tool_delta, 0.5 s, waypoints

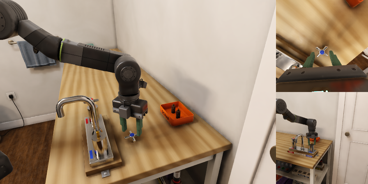R -41 393 501, 0 100 0, 89 0 -45, 50. Camera 1262, -2 44 90, 100 5 0

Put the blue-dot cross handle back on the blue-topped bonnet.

R499500532500501499500
